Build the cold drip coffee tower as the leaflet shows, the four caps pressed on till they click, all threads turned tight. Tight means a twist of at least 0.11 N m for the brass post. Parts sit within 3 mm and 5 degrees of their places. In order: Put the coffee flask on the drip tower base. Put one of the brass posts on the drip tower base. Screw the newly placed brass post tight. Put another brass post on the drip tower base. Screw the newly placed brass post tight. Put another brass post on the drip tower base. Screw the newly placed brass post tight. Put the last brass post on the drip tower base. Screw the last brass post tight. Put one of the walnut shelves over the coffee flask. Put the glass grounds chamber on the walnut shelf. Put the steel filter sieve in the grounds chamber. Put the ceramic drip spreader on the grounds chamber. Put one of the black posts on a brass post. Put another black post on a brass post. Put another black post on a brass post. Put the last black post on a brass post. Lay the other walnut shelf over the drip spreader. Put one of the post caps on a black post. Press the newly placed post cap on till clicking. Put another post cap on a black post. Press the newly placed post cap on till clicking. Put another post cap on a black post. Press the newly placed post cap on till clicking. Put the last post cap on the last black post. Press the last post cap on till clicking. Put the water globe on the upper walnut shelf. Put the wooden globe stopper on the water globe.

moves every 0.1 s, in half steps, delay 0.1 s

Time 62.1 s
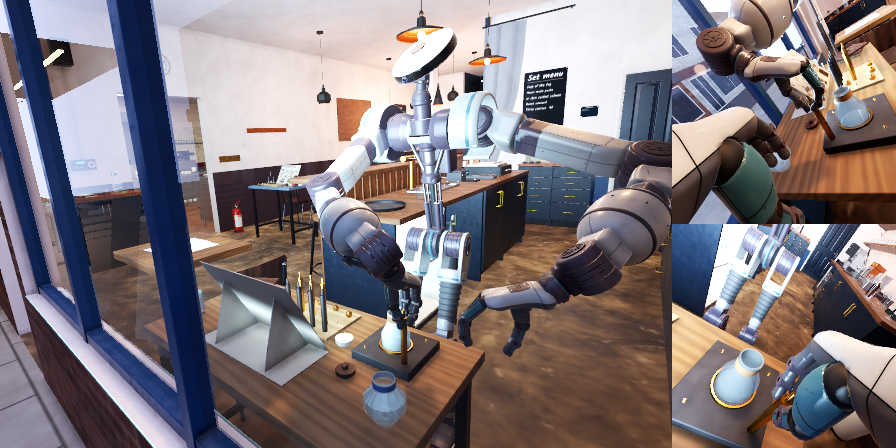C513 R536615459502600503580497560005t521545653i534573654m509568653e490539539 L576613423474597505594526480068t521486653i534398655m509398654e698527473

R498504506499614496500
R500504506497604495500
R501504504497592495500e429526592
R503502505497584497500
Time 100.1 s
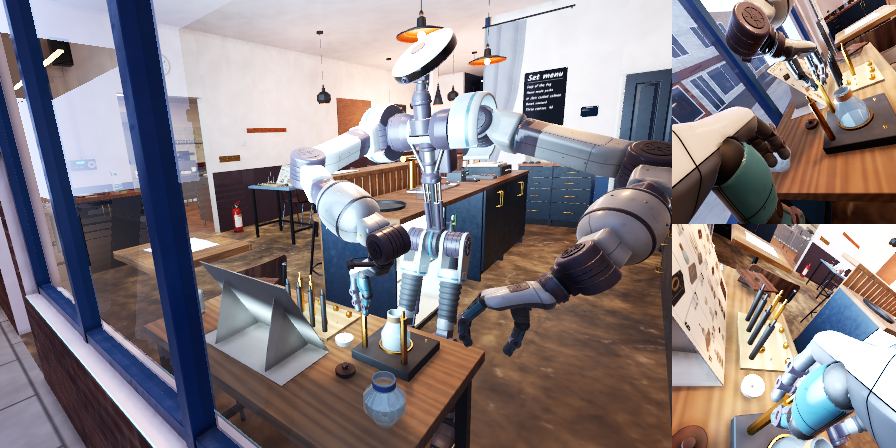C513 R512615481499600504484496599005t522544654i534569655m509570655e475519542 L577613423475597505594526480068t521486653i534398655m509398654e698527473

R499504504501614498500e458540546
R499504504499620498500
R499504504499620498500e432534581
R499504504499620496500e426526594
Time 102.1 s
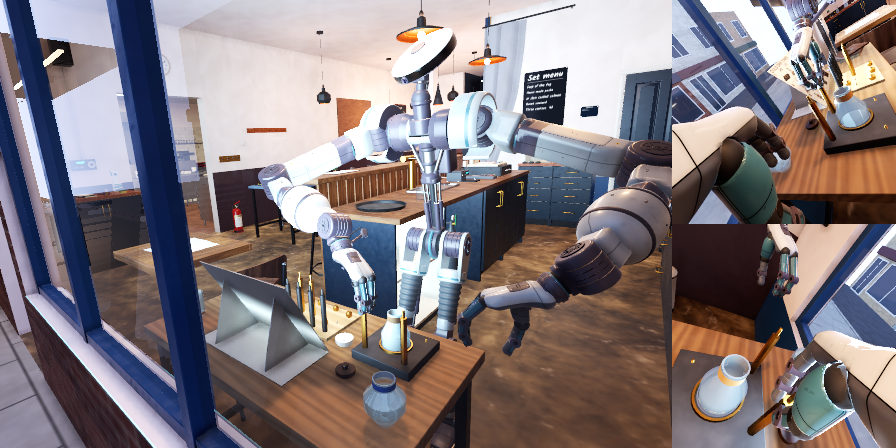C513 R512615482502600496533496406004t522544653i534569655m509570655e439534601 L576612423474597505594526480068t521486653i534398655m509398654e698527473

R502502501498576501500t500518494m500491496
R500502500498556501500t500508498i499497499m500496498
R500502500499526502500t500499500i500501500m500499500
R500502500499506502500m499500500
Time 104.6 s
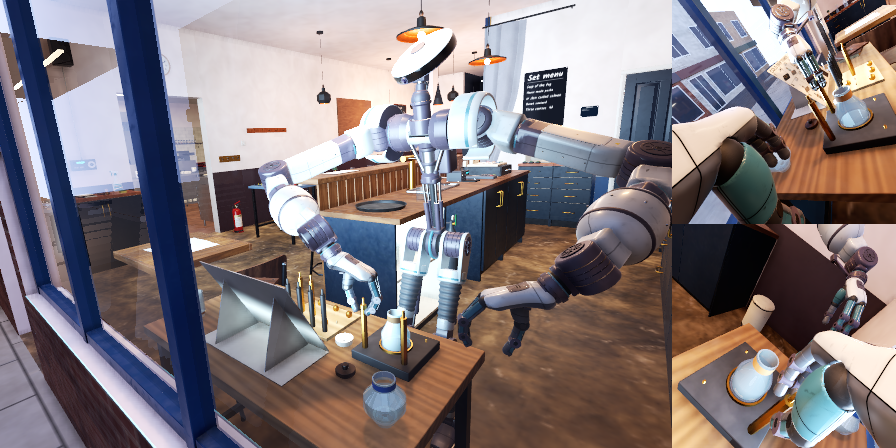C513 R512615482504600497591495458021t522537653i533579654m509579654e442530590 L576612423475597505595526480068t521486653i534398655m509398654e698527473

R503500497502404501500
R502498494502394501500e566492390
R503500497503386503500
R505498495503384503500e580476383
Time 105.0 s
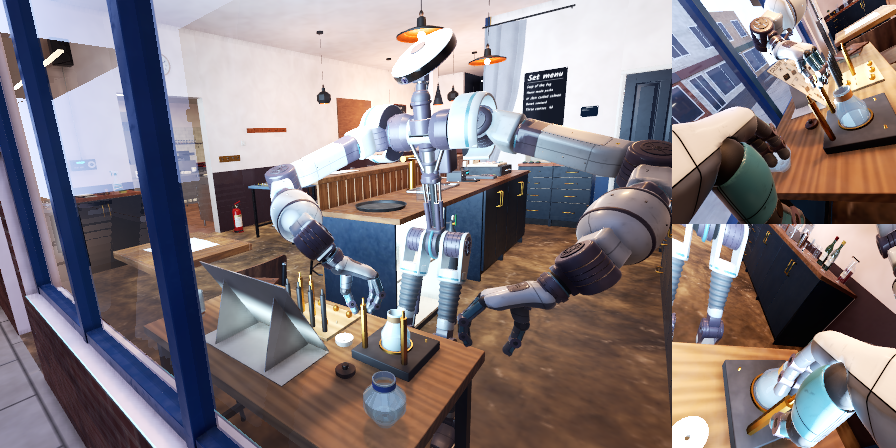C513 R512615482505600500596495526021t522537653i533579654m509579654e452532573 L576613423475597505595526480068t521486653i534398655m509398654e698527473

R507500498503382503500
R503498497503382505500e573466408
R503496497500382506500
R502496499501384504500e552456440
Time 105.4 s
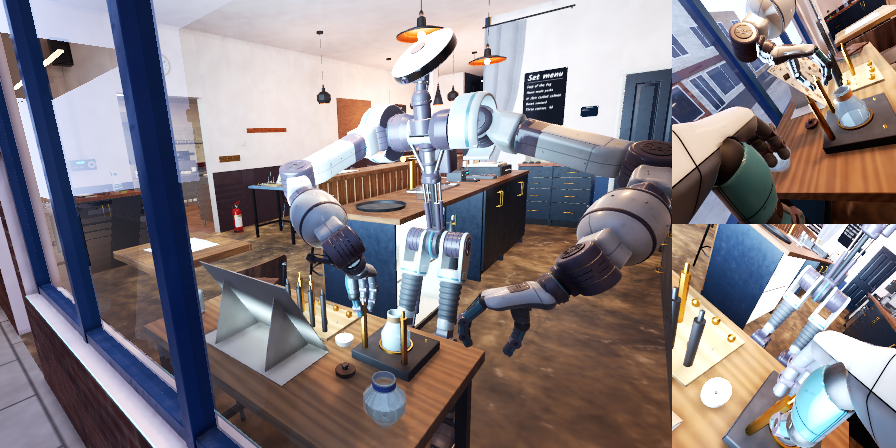C513 R512616482504600503542496591021t522537653i533579654m509579654e467527551 L576613422475597505595526480068t521486653i534398655m509398654e698527473

R504498501503402505500t500503500i500498500m500497500
R502496501503446505500t500505500i500496500m500495500
R502500501501482502500i500496500m500495500
Rt500505500i500496500m500495500
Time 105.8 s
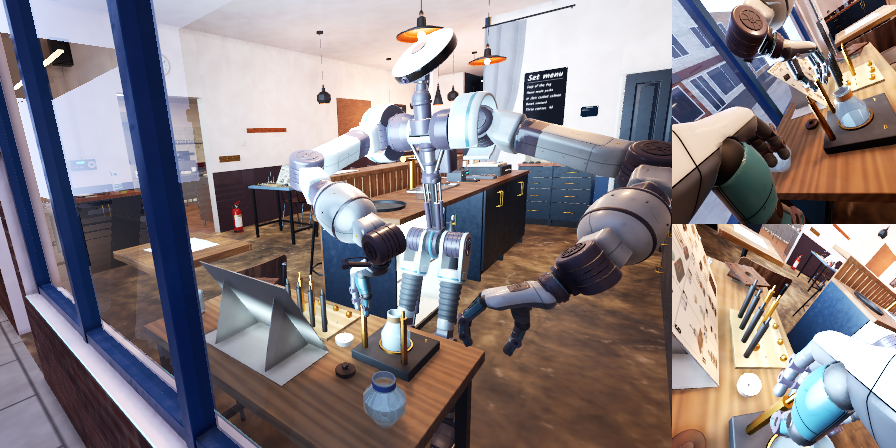C513 R512615482500600505477495597016t522540653i533577654m509576654e475520543 L577613423474597505594526480068t521486653i534398655m509398654e698527473

Rt500499500i500496500m500495500
Ri500496500m500495500
Ri500495500m500495500
Rt500503499i500499499m500499499
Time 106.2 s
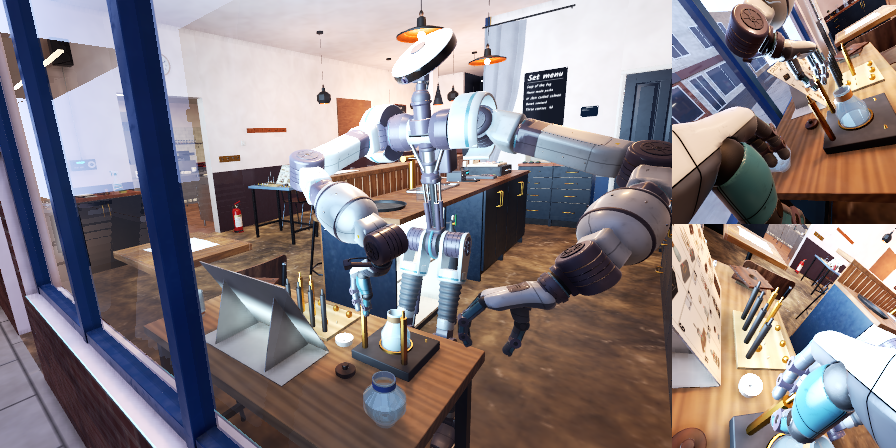C513 R512615482499600505475495597011t521540653i534572655m509571655e475520543 L576613423475597505594526480068t521486653i534398655m509398654e698527473

Rt501511497i499497498m499497497
Rt501518495i499494497m499494496
R500500500500518500500t502519494i498492497m499492496
R498502501500564500500i498491497m500493497e486522519
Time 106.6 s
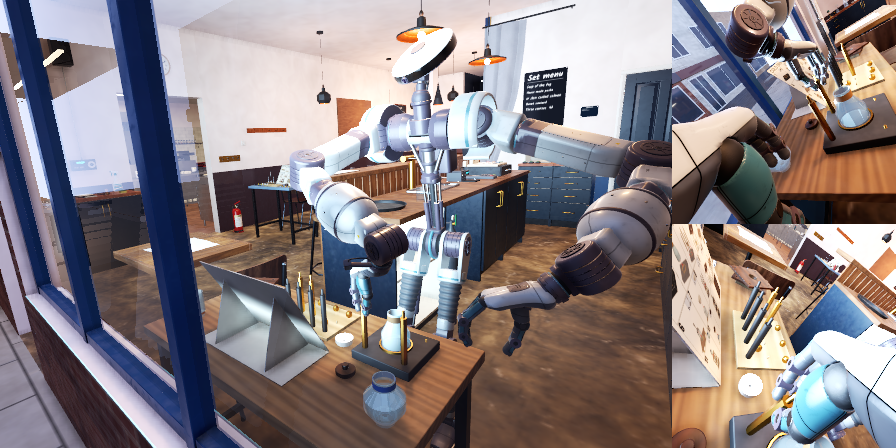C513 R512615482499600505475495597006t521543653i534572654m509569653e475520543 L576613423475597505594526480068t521486653i534398655m509398654e698527473

R498504501500600500500
R495504503500614500500m500495498e454538554
R495504505499618498500
R496504505499618498500e428532588
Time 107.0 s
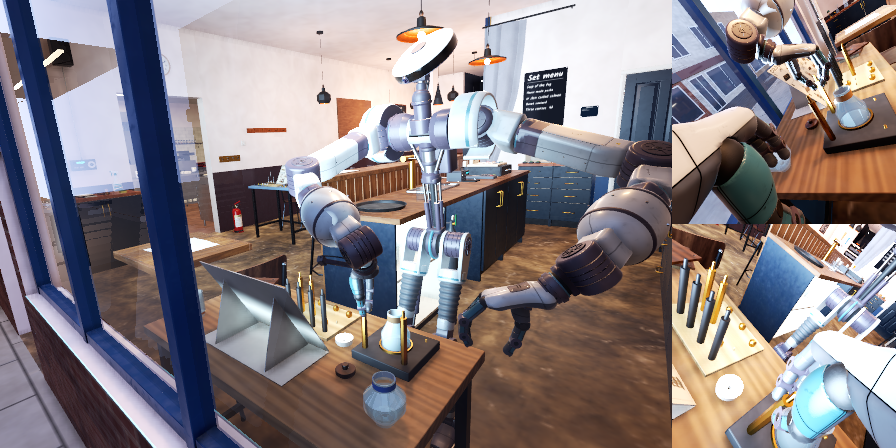C513 R512615481501600504548496588005t521544653i533571654m509568653e466528553 L576613423475597505594526480068t521486653i534398655m509398654e698527473

R496504505499616498500
R496504505499616498500e421522613
R496504505499614496500
R498504506497608495500e434506612
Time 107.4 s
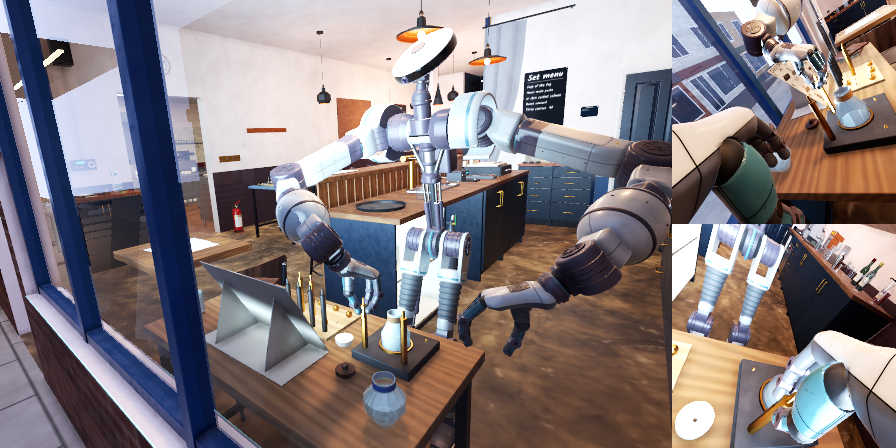C513 R512615481502600502595497530005t521543653i533571654m509568653e454531569 L576613423474597505594526480068t521486653i534398655m509398654e698527473

R498502506497598497500
R500502506497580497500
R501502504497562497500e468470547
R501502504499552498500
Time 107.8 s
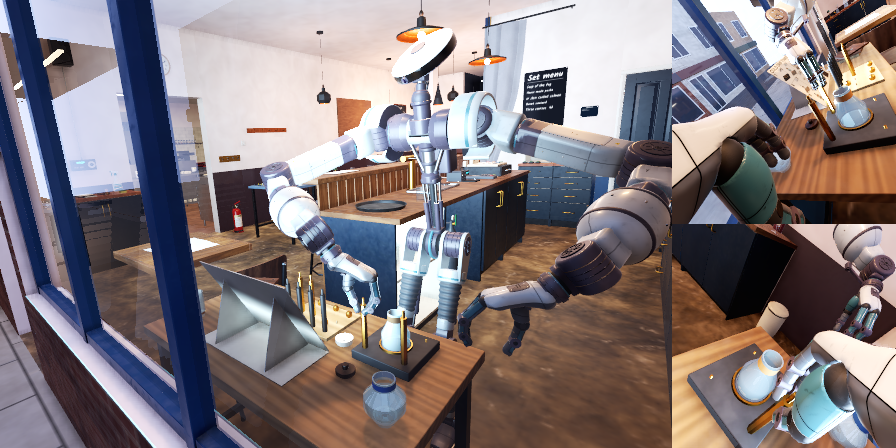C513 R512615482503600498589496455005t521544652i533571654m509568653e441528590 L576613423474597505594526480068t521486653i534398655m509398654e698527473

R501502504498550499500e480460521
R503502505498550499500e486476521
R503502505498550499500e493518533
R503502505498550499500e503564549
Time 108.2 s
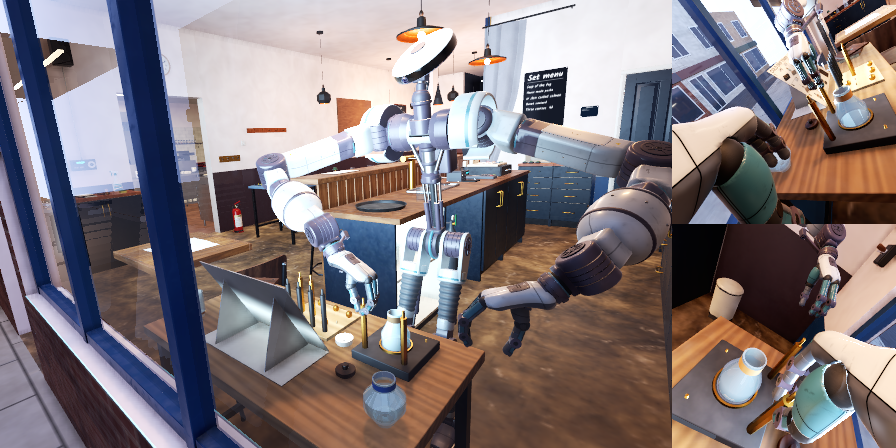C513 R512615482503600497569496428005t521544652i533571654m509568653e439523594 L576613422474597505594526480068t521486653i534398655m509398654e698527473

R503502503498550499500e514592554
R503502503500550500500
R503502503500560500500
R505504504499570502500
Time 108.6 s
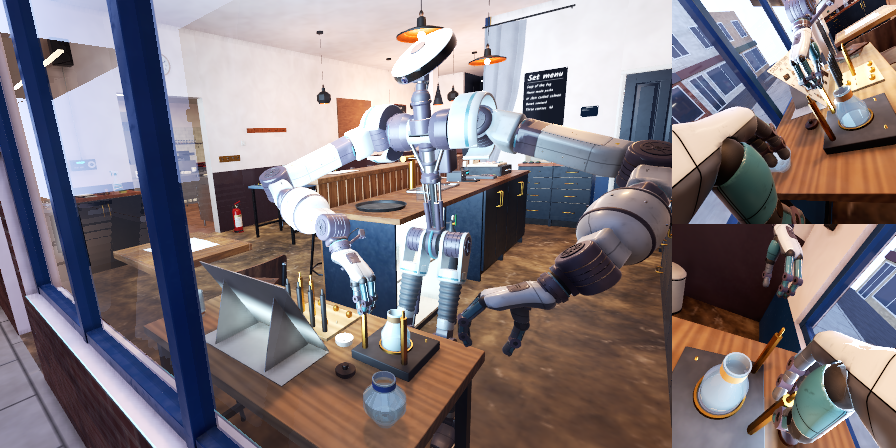C513 R512615482502600497533496406005t521544652i533572654m509568653e442542605 L576613423475597505594526480068t521486653i534398655m509398654e698527473

R503502503498576501500
R504502501498556501500
hold
R502502501
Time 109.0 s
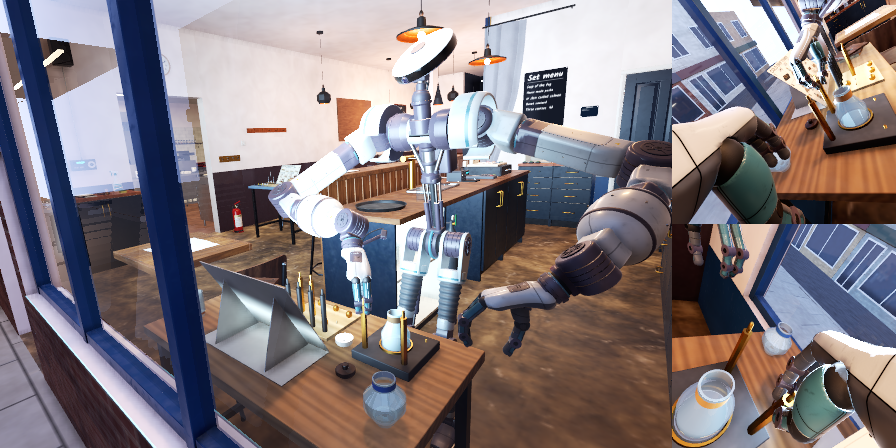C513 R512615482501600495490496401005t521544652i533572654m509568653e448554606 L576613423475597505594526480068t521486653i534398655m509398654e698527473

R502502501499500502500
hold
Rt502514495m500495498
Rt501507498i499496499m500498499
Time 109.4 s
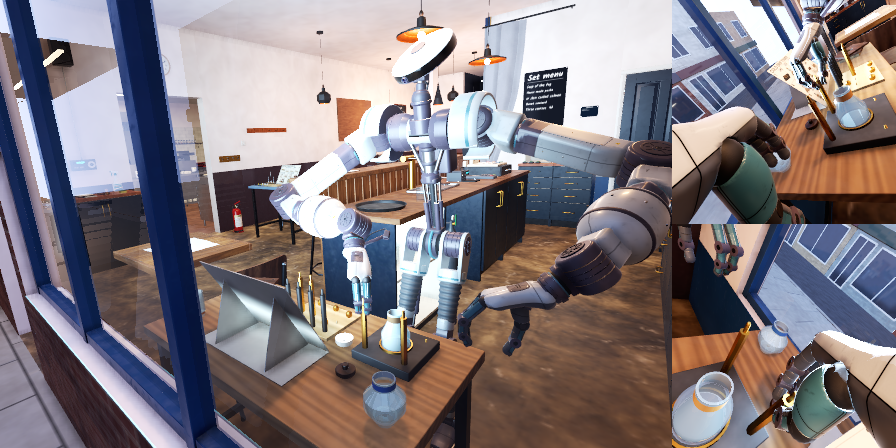C513 R512615482499600495488495401006t521544652i533572654m509569653e448554606 L576613423475597505594526480068t521486653i534398655m509398654e698527473

Rt500499500i500501500m499500500
Rm500501500
Ri500501500
Rt500499500i500501500m501501500
Rt500498500i500502500m500502500
Rt500495500i500504500m500506500
Ri500505500m500506500
Rt500499500i500502500m500505500
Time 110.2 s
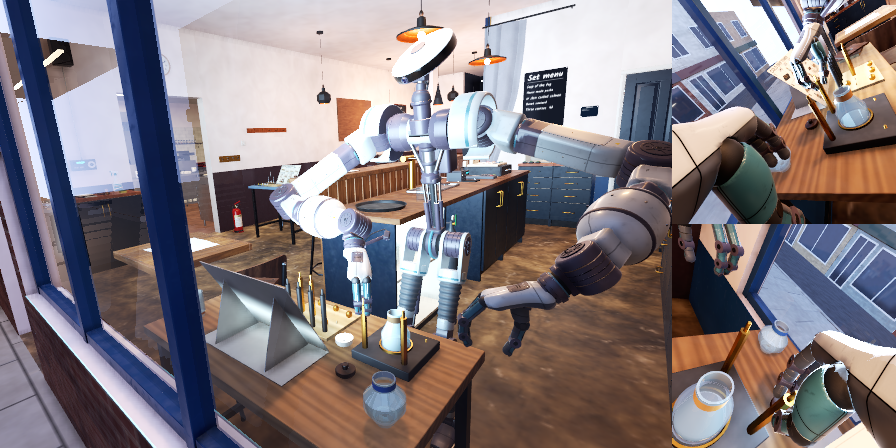C513 R512616483499600495488495401015t521539653i534576654m509573653e448555606 L576613423475597505594526480068t521486653i534398655m509398654e698527473

hold
R498498499500476500500t501500500m500502501
R498498499502442501500m500502501
R498496499502426501500t500499501i500501500e456412486
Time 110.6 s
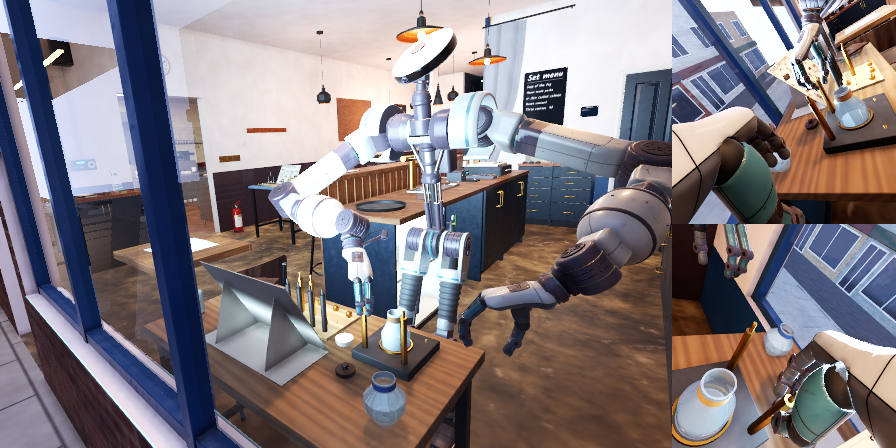C513 R512616483499600495501495400018t521539652i534578654m509577654e447553606 L576613423474597505594526480068t521486653i534398655m509398654e698527473

R498496499501430498500
R496498499501438496500t500499500
R497498497501444496500
R497498497501446498500
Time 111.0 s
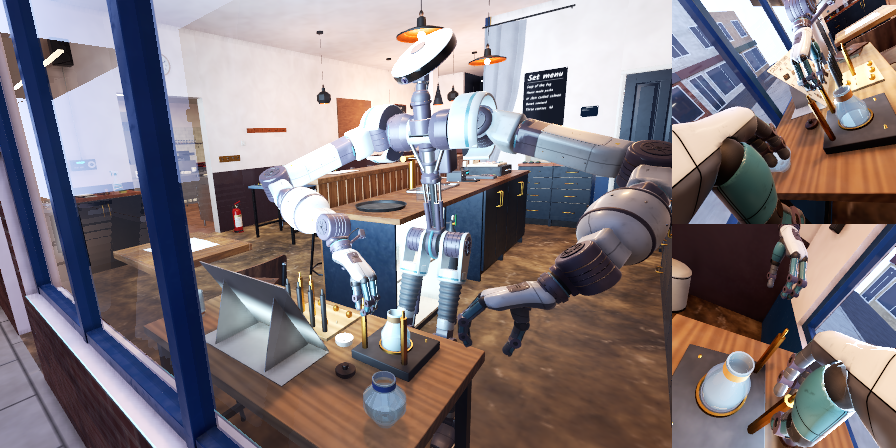C513 R512615483501600496554496416020t521538653i534579654m509578654e439532600 L576613422475597505594526480068t521486653i534398655m509398654e698527473

R499498498501446498500
R499498498501444498500
R501500498502444499500e520524474
R501500498502444499500
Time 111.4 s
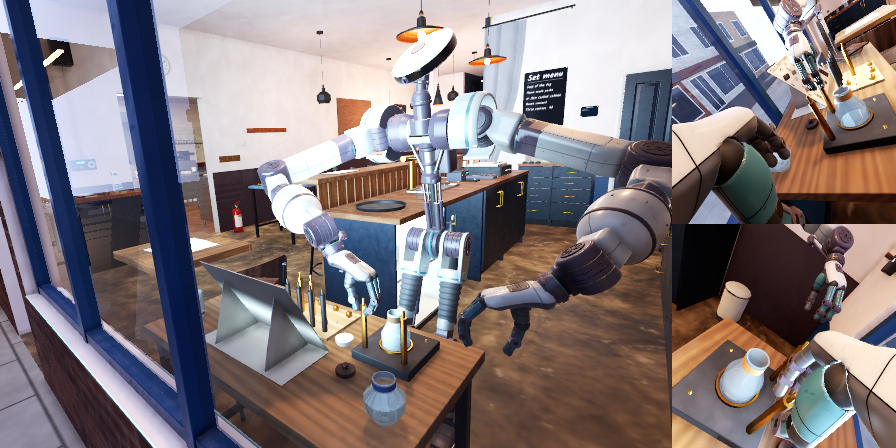C513 R512615482503600496580496440020t521537653i534579654m509578654e440529595 L576613423475597505595526480068t521486653i534398655m509398654e698527473

R501500498502434499500
R501500498502418499500
R503502497502406501500e548506410
R503500497502396501500
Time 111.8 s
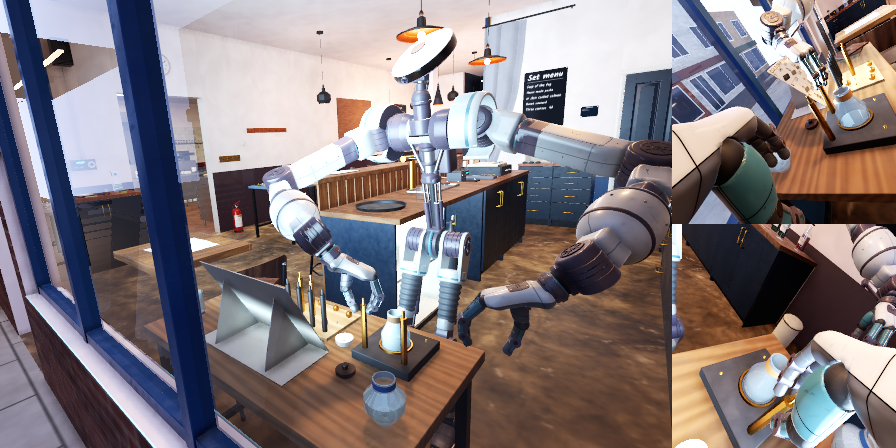C513 R512615482505600499600495500020t521537653i534579654m509578654e449535581 L576613423475597505595526480068t521486653i534398655m509398654e698527473

R501498496501388502500e571482381
R503498497503384503500
R505498497503382503500e579468387
R507500498503382503500
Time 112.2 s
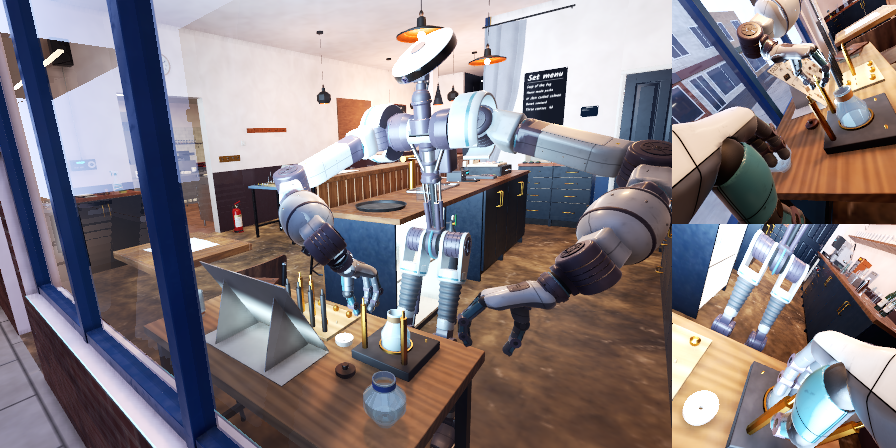C513 R512615482505600501574495568021t521537653i534579654m509578654e460533563 L576612422475597505595526480068t521486653i534398655m509398654e698527473

R503498497503382505500e564462418
R502498499500382506500
R504498499500390506500i500499500m500499500e538456452
R504498501503432505500t500504500i500496500m500496500
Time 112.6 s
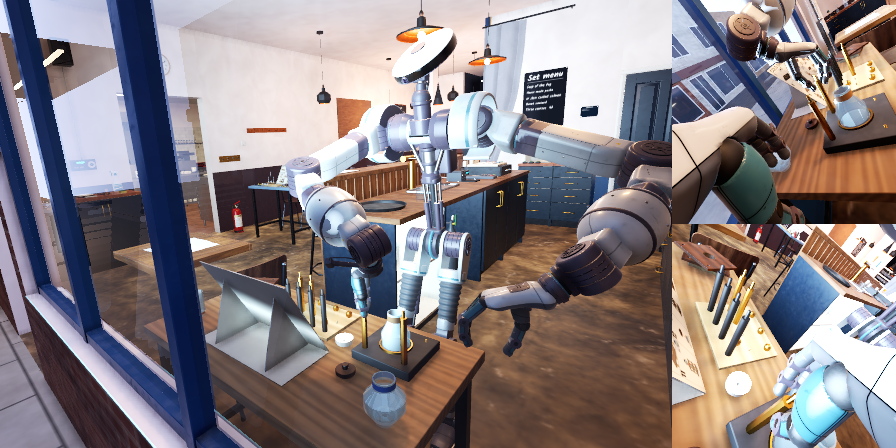C513 R512615482501600504495496600020t521537653i534579654m509578654e472526547 L576613422475597505595526480068t521486653i534398655m509398654e698527473

R500498500501476502500
Ri500495500m500496500
R498500499t500503500i500495500m500496500
Rt500498500i500495500m500496500
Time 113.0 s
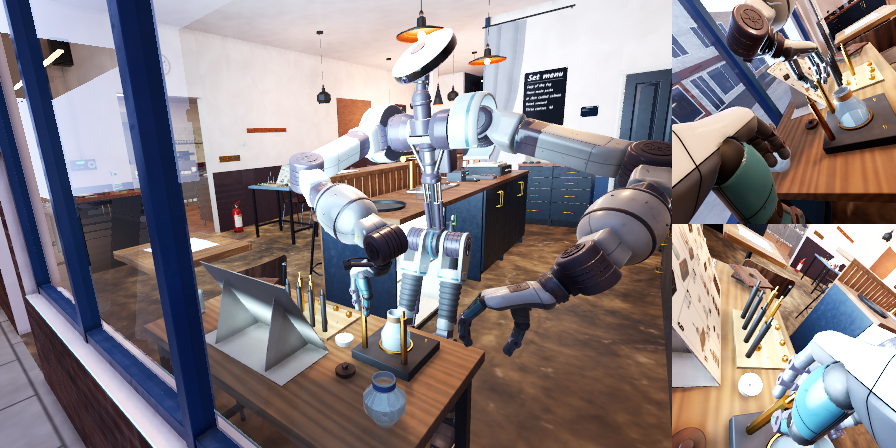C513 R512615482500600504476496597013t521540653i534574655m509574654e474522543 L576613423475597505594526480068t521486653i534398655m509398654e698527473

Ri500495500m500496500
Ri500500499m500496500
Ri500501499m500495500
Rt501503499i499497499m500499499
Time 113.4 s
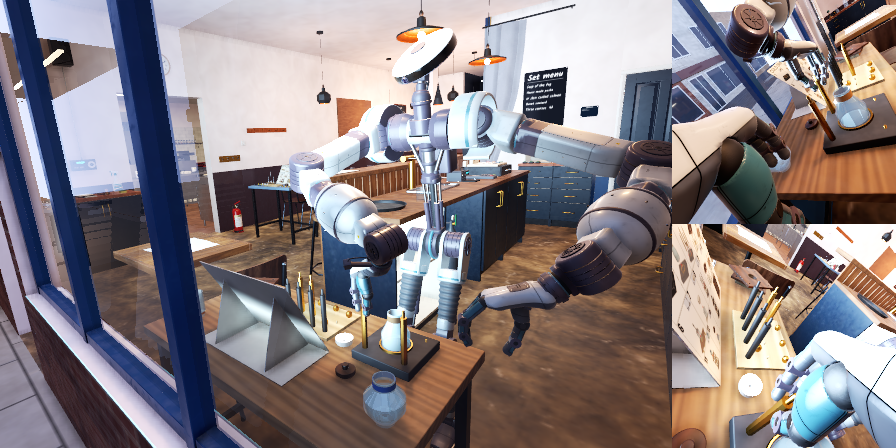C513 R512615482499600504476496597011t521539653i534571654m509569655e474522543 L576613423474597505594526480068t521486653i534398655m509398654e698527473

Rt501510498i499493499m500497498
Rt502516496i498490498m499494496
R500500500500508500500t501511497i499492497m500495497
R498502499500548500500t501511497i498492497m500494497
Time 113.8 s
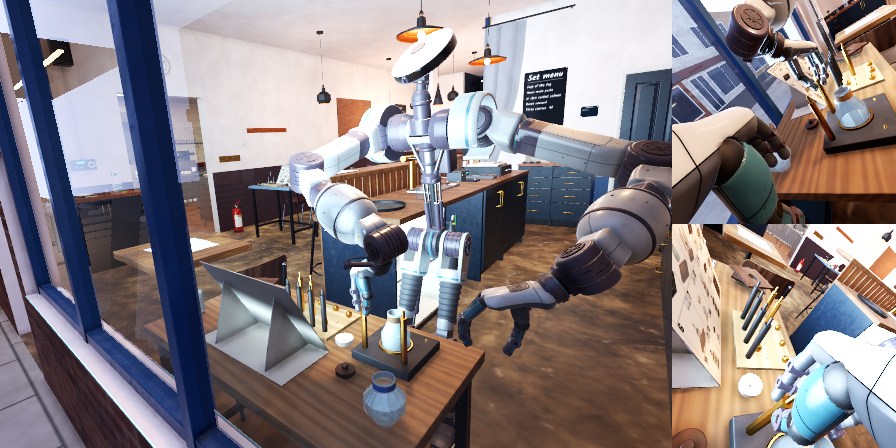C513 R512615482499600504476496597006t521542652i534570655m509568654e474522543 L576613423475597505594526480068t521486653i534398655m509398654e698527473

R498504499500592500500m500495498e479534530
R498504501500612500500i498492497
R496504501501616498500t502513496i498491497m499494498e447536564
R495504503499618498500t502515495i498490496
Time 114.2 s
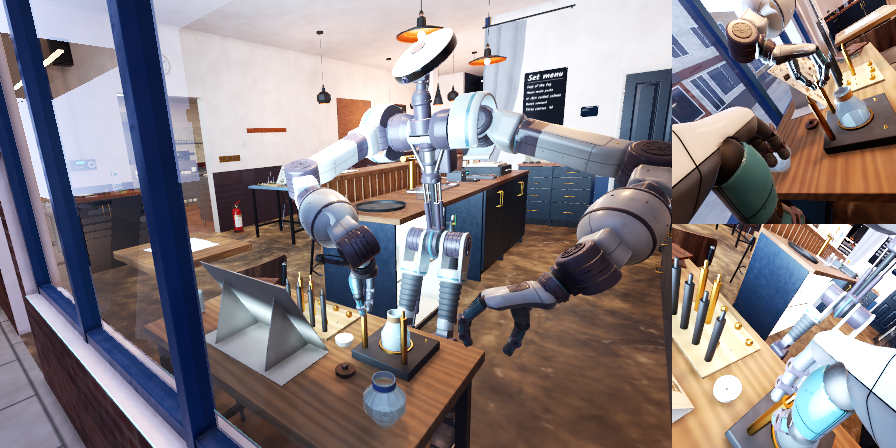C513 R512615482501600504542496591006t521542652i534569654m509568653e470528549 L576613422474597505594526480068t521486653i534398655m509398654e698527473

R495504503499618498500t502516495m499494497e425532599
R495504503499616498500i498490496
R497504503497616497500t503516495i498490497e426520618
R496504505497610497500
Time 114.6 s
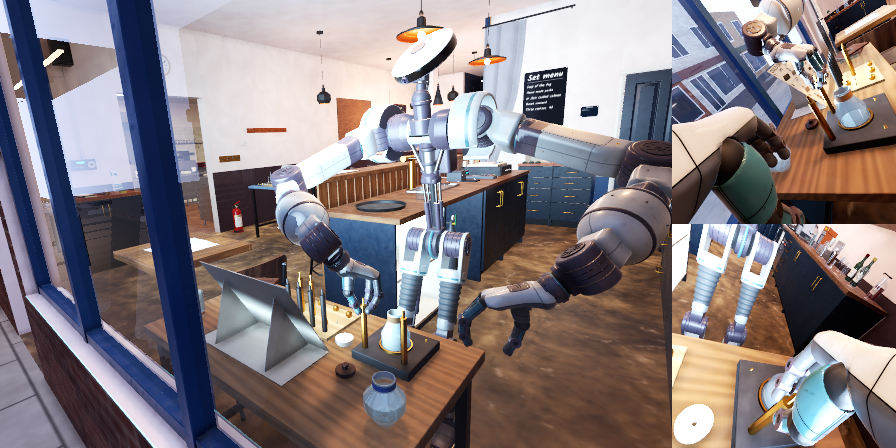C513 R512615482502600502597497526004t520543652i534569654m508567653e456534568 L576613423474597505594526480068t521486653i534398655m509398654e698527473

R498504506497602497500e443502609
R499502504495586496500e453488587
R499502504495570496500e463472560
R499504504497560497500
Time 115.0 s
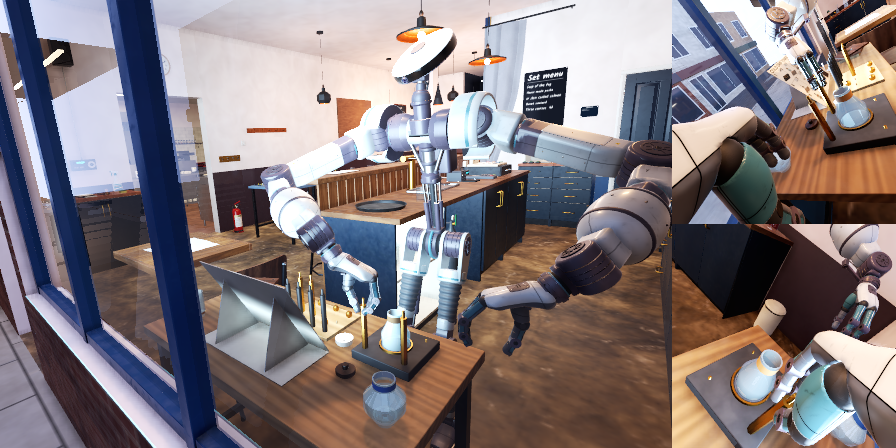C513 R512615482503600499587497451004t519543652i535568655m508568653e442531591 L576613423474597505594526480068t521486653i534398655m509398654e698527473

R501502502498556499500t505515496i497489496
R501502504498556499500e488512542
R503504505496556499500e502558554
R501504504498556499500t505516495m500493498e513584558
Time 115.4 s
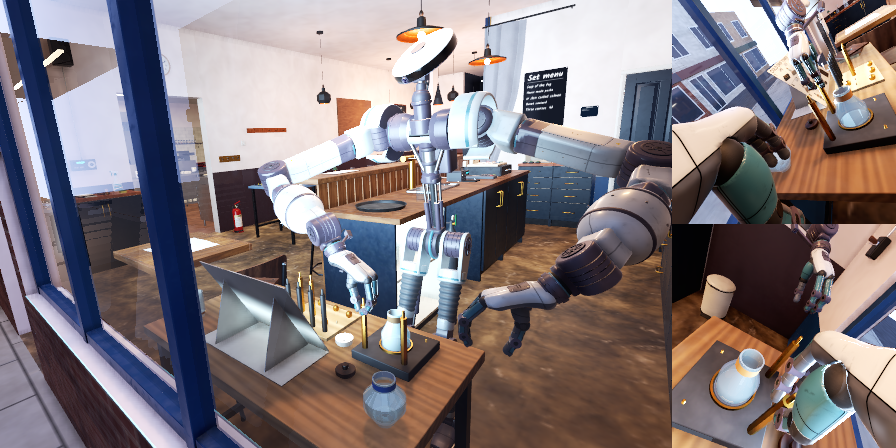C513 R512615482503600498564496423004t520543652i535568655m508568653e440530597 L576613422474597505594526480068t521486653i534398655m509398654e698527473

R501504502498556501500
R503504503498562501500
R503504503499572502500
R503504503499578502500
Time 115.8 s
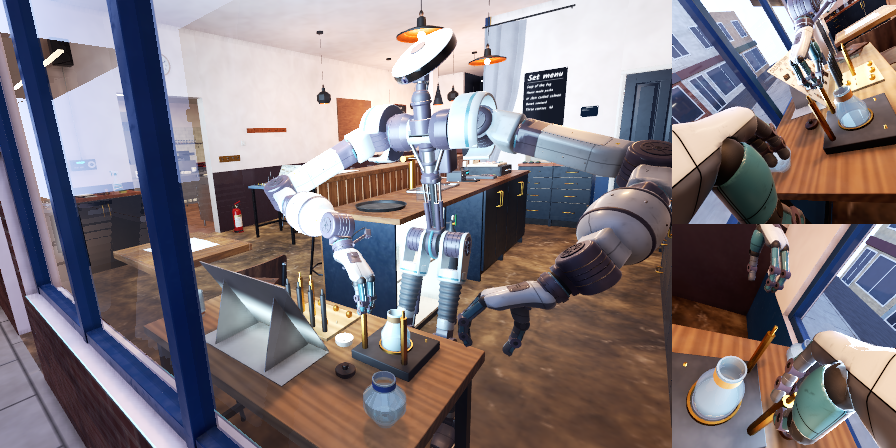C513 R512615482502600496523496403004t520543652i535568655m508567654e443546606 L576613423474597505594526480068t521486653i534398655m509398654e698527473

R501502502498562501500t503508498i498494498m500497499
R502502501497532503500t499500500i500499500m500499500
Rt500499500i500501500m500501500
R501504502499500502500
